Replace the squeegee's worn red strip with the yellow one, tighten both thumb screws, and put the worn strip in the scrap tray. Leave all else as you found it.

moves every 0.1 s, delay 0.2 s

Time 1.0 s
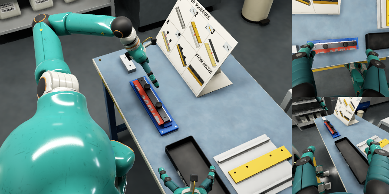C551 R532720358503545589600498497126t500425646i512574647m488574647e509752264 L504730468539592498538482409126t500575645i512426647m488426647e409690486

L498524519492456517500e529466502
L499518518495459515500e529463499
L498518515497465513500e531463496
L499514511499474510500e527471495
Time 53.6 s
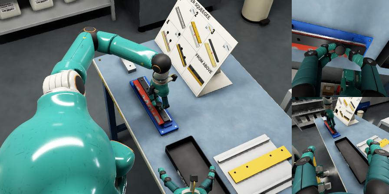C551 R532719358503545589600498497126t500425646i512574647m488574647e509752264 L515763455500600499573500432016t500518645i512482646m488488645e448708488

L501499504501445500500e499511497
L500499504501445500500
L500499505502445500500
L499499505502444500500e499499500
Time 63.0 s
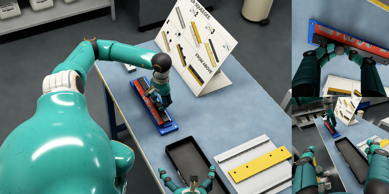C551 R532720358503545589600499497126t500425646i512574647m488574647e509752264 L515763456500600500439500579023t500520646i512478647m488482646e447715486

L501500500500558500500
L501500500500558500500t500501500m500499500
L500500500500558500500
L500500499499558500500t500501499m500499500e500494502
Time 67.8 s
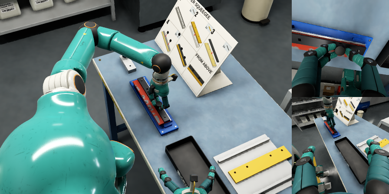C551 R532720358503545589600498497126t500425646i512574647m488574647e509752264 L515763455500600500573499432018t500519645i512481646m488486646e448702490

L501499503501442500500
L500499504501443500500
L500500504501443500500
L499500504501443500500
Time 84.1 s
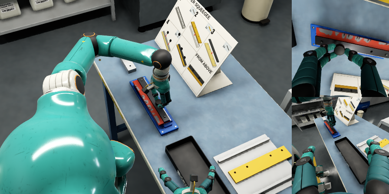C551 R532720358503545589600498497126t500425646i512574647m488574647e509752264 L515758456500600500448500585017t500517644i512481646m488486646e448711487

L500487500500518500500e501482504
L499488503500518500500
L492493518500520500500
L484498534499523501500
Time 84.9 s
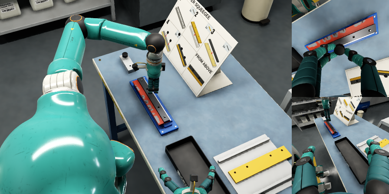C551 R532720358503545589600498497126t500425646i512574647m488574647e509752264 L508752472500600500506500600017t500517644i512481646m488486646e437695491

L479500545501528500500e476488497
L479502545500528501500e480500497
Re500499500 L479499546500528500500e482505497
L478502545500527501500
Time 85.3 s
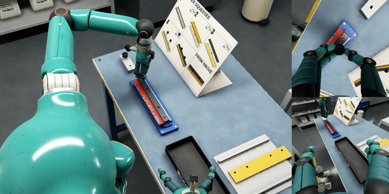C551 R532719358504545589600498497126t500425646i512574647m488574647e508752264 L497751494501600500552500586017t500517644i512481646m488485646e423687489

L478503546501527501500
L480501544501527500500
L483511535500524500500
L488517526500520500500
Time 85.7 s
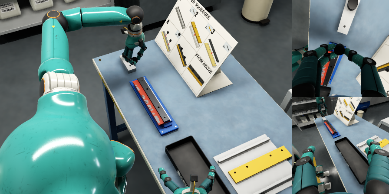C551 R532719358503545589600498497126t500425646i512574647m488574647e509752264 L487753514500600499581500558017t500517644i512481646m488485646e417689488

L494517515501515500500
L498514506501510500500
L499509501
L500503499501501500500
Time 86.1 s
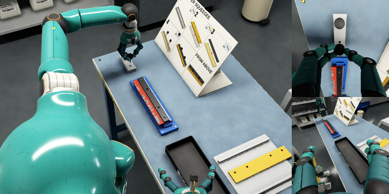C551 R532720358503545589600499497126t500425646i512574647m488574647e509752264 L484759522500600499592500539017t500517644i512481646m488485646e417692488

hold
hold
hold
L500501500
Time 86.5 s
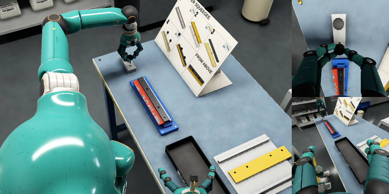C551 R532720358503545589600498497126t500425646i512574647m488574647e509752264 L484760522500600500593500537017t500517644i512481646m488485646e417693488

L500503500499500501500
L500504500
L500505500
L500506500
L500505500
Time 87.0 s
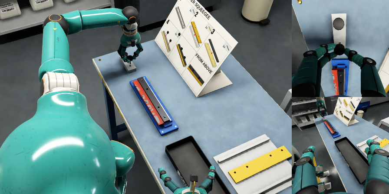C551 R532720358503545589600499497126t500425646i512574647m488574647e509752264 L484762522499600499593501537017t500517644i512481646m488485646e418693488

L500505500
L500506500
L500506500
L500505500
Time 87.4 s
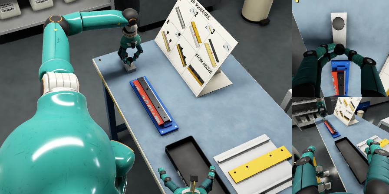C551 R532720358503545589600498497126t500425646i512574647m488574647e509752264 L484765522499600499593501537017t500517644i512481646m488485646e418695488

L500505500
L500506500
L500506500
L500506500
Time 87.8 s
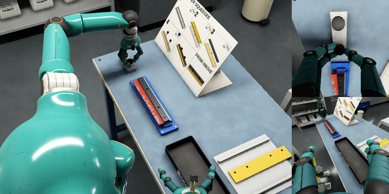C551 R532720358503545589600498497126t500425646i512574647m488574647e509752264 L484767522499600499593501537017t500517644i512481646m488485646e418696488

L500506500
L500505500
L500500500
hold
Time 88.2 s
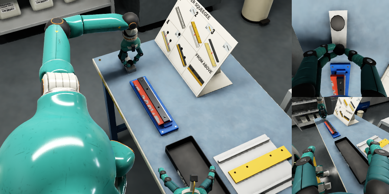C551 R532719358503545589600498497126t500425646i512574647m488574647e509752264 L484769522500600500593501537017t500517644i512481646m488485646e419697488

hold
hold
hold
hold
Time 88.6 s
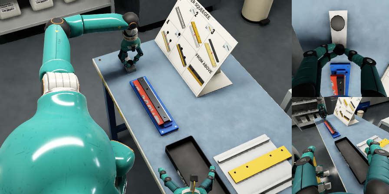C551 R532720358503545589600499497126t500425646i512574647m488574647e509752264 L484768522499600499593501537017t500517644i512481646m488485646e419697488

Lt500490496i500510496m500506498
Lt500498500i500502500m500501500
Lt500501500i500499500m500499500
Lt500502500i500498500m500497500
Lt500503500i500497500m500496500
Lt500506500i500494500m500491500
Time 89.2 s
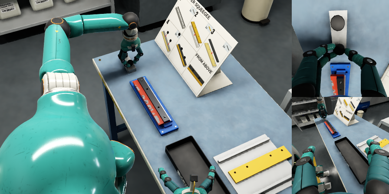C551 R532720358503545589600498497126t500425646i512574647m488574647e509752264 L484768522500600499593501537020t500519645i512479646m488484647e419697488

Lt500511500i500489500m500486500
Li500493500m500490500
Li500497500
hold
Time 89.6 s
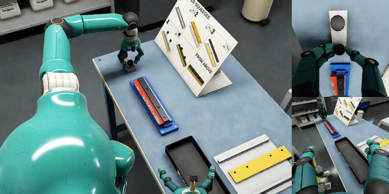C551 R532720358503545589600498497126t500425646i512574647m488574647e509752264 L484769522499600499593501537037t500527645i512471646m488473647e419697488

L499499500
L499497500
L500494500
L500488500
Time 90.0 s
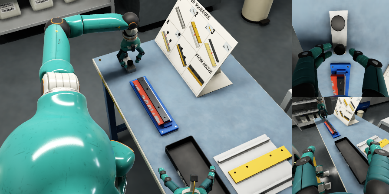C551 R532720358503545589600498497126t500425646i512574647m488574647e509752264 L484768522500600499593501537043t500531645i512470646m488470647e418696488

L500482500
L501476500
L501478500
L500488500
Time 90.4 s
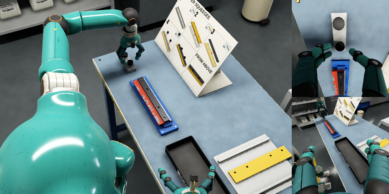C551 R532720358503545589600498497126t500425646i512574647m488574647e509752264 L484760522500600500593500537043t500531645i512470646m488470647e418692488

hold
hold
hold
Lt500502501i500499501m500498500
Lt500511504i500490503m500490503
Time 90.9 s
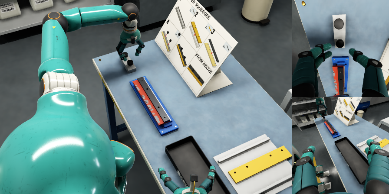C551 R532720358503545589600499497126t500425646i512574647m488574647e509752264 L484757522500600499593501537043t500531645i512470646m488470647e418690488

Lt500522504i500475503m500475503
Lt500532502i500464501m500465501
Lt500534497i500470498m500467497
Li500479496m500479496
Li500490497
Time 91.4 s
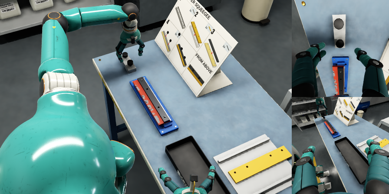C551 R532720358503545589600498497126t500425646i512574647m488574647e509752264 L484757522500600499593501537088t500552650i512447650m488447650e418690488

hold
hold
L505499489t500494500i500507500m500507500
L510499477500499499500t500488500i500512500m500512500
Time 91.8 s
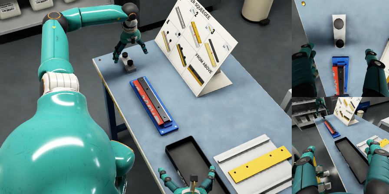C551 R532720358503545589600498497126t500425646i512574647m488574647e509752264 L484757522500600499593501537126t500575646i512426647m488427647e418690488

L516498466501499499500t500489500i500511500m500512500
L520498457501499499500t500491499i500510499m500511499
L522498452500498498500t500493500i500511500m500511500
L522498452500498498500t500494500i500511500m500512500
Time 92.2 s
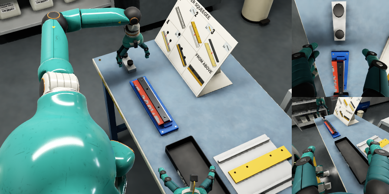C551 R532720358503545589600498497126t500425646i512574647m488574647e509752264 L488757513500600500593500537110t500565646i512437647m488438647e418690488

L522497453t500494500i500512500m500513499e515499502
L522497452500499499500t500493499i500512496m500512494
L522500452500498498500t500492500i500512492m500512489
L521503455500498498500t500492500i500513485m500512486
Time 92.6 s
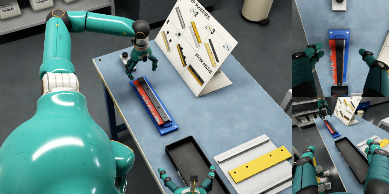C551 R532720358503545589600498497126t500425646i512574647m488574647e509752264 L499756489502600502592497540085t500555646i512452647m488455646e425688490

L517510463t500491497i500511488m500511490
L513517473500499499500t500491493i500510493m500510495
L507519485t500491489i500503497m500503498
L503516494t500487487i500504499m500504499
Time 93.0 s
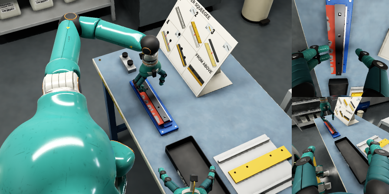C551 R532720358503545589600498497126t500425646i512574647m488574647e509752264 L507757472504600503591495541061t500546645i512468633m488469632e433694491

L501509498t500489490i500504499
Lt500491495
Lt500494498
Lt500504503i500502499m500503499
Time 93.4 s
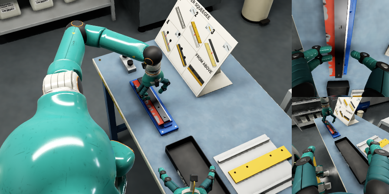C551 R532720358503545589600498497126t500425646i512574647m488574647e509752264 L509764468504600503591495542038t500530630i512474631m488475630e436701490

Lt500498500i500501500m500501500
L499502501
L499504501
L500505500
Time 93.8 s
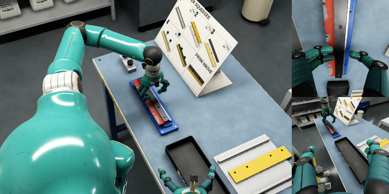C551 R532720358503545589600498497126t500425646i512574647m488574647e509752264 L509764468504600503591495542036t500529631i512476630m488476630e436701490

L500505500
L500505500
L500506500
L500506500
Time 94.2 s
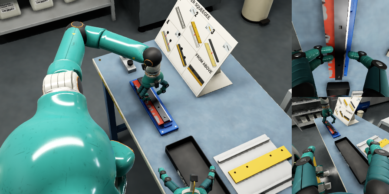C551 R532720358503545589600499497126t500425646i512574647m488574647e509752264 L509766468505600503591495542032t500525629i512476630m488476630e436702490

L500506500
L500506500
L500506500
L500505500
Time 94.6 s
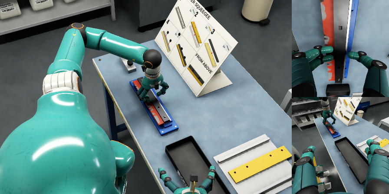C551 R532720358503545589600498497126t500425646i512574647m488574647e509752264 L509769468504600503591495542032t500525629i512476630m488476630e436704490

L500505500
L500505500
L500499500m500499501
Li500499501
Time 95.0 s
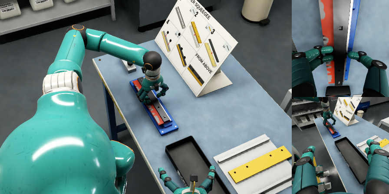C551 R532719358503545589600498497126t500425646i512574647m488574647e509752264 L509771468504600503591495542032t500525629i512476630m488477630e436705489

hold
L500500500
hold
hold
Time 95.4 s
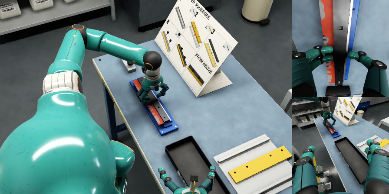C551 R532720358503545589600498497126t500425646i512574647m488574647e509752264 L509770468504600503591495542032t500525629i512476630m488476630e436705489

Lt500495500i500505500m500505500
hold
Li500505500m500505500
Lt500497500i500500501m500505500
Li500499500m500499500
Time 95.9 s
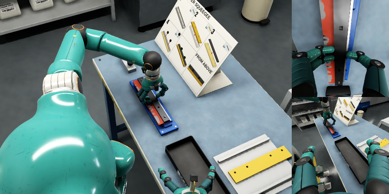C551 R532720358503545589600498497126t500425646i512574647m488574647e509752264 L509770468504600503591495542024t500521629i512479631m488480630e436705489

L501501500t500495497i500507497m500506497
L500503500t500487491i500515492m500513493
L500503500t500480486i500521489m500520489
Li500519490
L501503500t500479487i500521490m500520490
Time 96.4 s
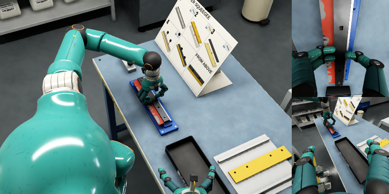C551 R532720358503545589600498497126t500425646i512574647m488574647e509752264 L509771468505600503590495542020t500519628i512481630m488481629e436705489

hold
L500504500i500521489
hold
hold
L500503500
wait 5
L501502500
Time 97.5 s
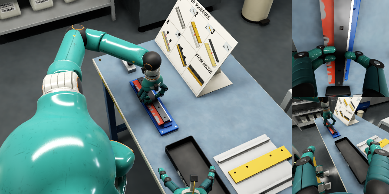C551 R532720358503545589600498497126t500425646i512574647m488574647e509752264 L509771468505600503590494542020t500518629i512481630m488481630e436705489

L500500500
L500498500500501499500
L500496500
L500493500t500479485
L501491501500500500500
L501490500
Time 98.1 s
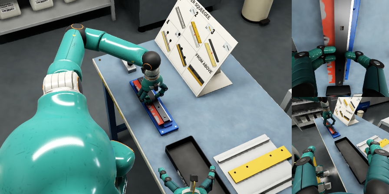C551 R532720358503545589600498497126t500425646i512574647m488574647e509752264 L509770468506600503591494542020t500519630i512482631m488482630e435703490

L500488500500500500500
L500489500
L500494500
Lt500478482
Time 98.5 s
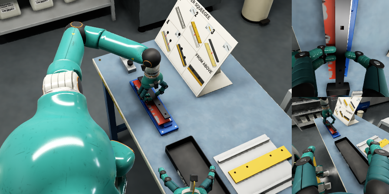C551 R532719358503545589600498497126t500425646i512574647m488574647e509752264 L509766468506600503590494542019t500519630i512483630m488483630e435701490

hold
hold
L500495500
L500491500
L500490500
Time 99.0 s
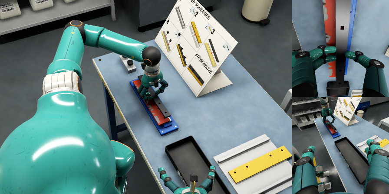C551 R532720358503545589600498497126t500425646i512574647m488574647e509752264 L509765468506600503590494542019t500519631i512483630m488483630e435701490

L502492498
L516495492501500499500
L531497486502500498500
L539498482503500498500
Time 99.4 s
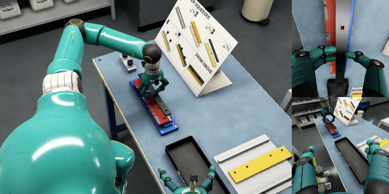C551 R532719358503545589600498497126t500425646i512574647m488574647e509752264 L512761467506600503590493542019t500519631i512483630m488483630e438701490

L541498481503499498500
L541498480503499498500
L540499480503500498500
L538504482503500497500
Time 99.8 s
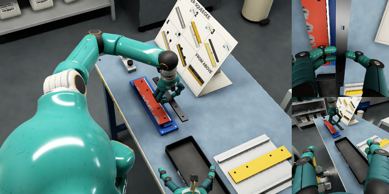C551 R532720358503545589600498497126t500425646i512574647m488574647e509752264 L530761459509599508590489542019t500519631i512483630m488483630e457711486

L533510485503500497500
L522518489502500498500
L512524494502500498500
L504525498
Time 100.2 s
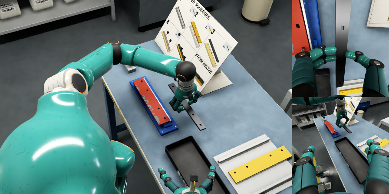C551 R532720358503545589600498497126t500425646i512574647m488574647e509752264 L544766452511599512589485542019t500519631i512483630m488483630e471718479

L501522499501500498500
L499519499
L499515499501500499500
L500510500
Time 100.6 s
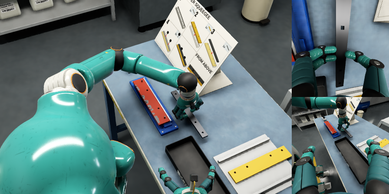C551 R532720358503545589600498497126t500425646i512574647m488574647e509752264 L545776452513598513589482542019t500519631i512483630m488483630e471722477

L499507500501500500500
hold
hold
L500499500
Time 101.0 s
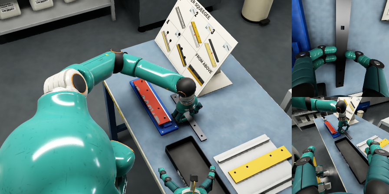C551 R532720358503545589600498497126t500425646i512574647m488574647e509752264 L545780452514598515589481542019t500519631i512483630m488483630e470724477

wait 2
L500501500
L500504500
L500499500
hold
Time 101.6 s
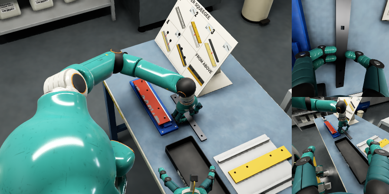C551 R532719358503545589600498497126t500425646i512574647m488574647e509752264 L546780452514598515589481542019t500519631i512483630m488483630e470724477

hold
hold
hold
hold
L500500500t500480484i500516491m500515492
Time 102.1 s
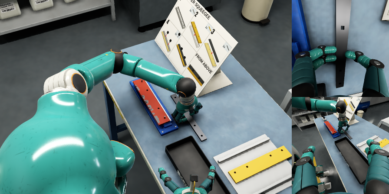C551 R532720358503545589600498497126t500425646i512574647m488574647e509752264 L546780452514598515589481542019t500520631i512483630m488483630e470724477

Lt500491494i500507497m500507497
Lt500501500i500499500m500500501
Lt500502500i500498500m500498500
Lt500503500i500496500m500496500
Lt500505500i500495500m500495500
Lt500509499i500492500m500489500
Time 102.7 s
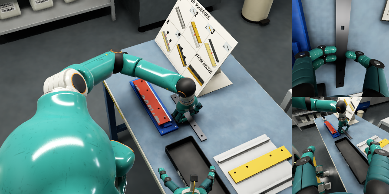C551 R532720358503545589600498497126t500425646i512574647m488574647e509752264 L546780452514598515589481542021t500521631i512482630m488483630e470724477

Lt500506499i500494500m500489501
Lt500503499m500489501
Lt500500499m500491501
hold
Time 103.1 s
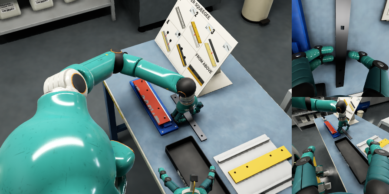C551 R532720358503545589600499497126t500425646i512574647m488574647e509752264 L546780452514598515589481542037t500528630i512475630m488474629e470724477

L499500500t500499500m500495502
L499497500
L499492500
L500485500m500498502
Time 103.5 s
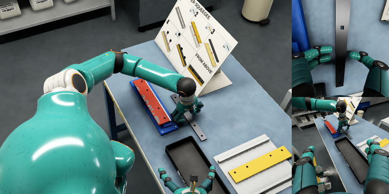C551 R532720358503545589600499497126t500425646i512574647m488574647e509752264 L546779452514598515589481542039t500528629i512474630m488470630e470723477

L500478500m500503501
L500474500m500506500
L501482500m500506499
hold
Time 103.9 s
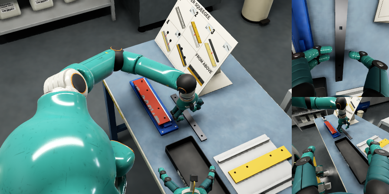C551 R532720358503545589600498497126t500425646i512574647m488574647e509752264 L545772452514598515589481541039t500528630i512474630m488469632e471720478

hold
L500500500
hold
Lt500503504i500496504m500497504
Lt500514512i500483513m500484513
Lt500529516i500466516m500467516
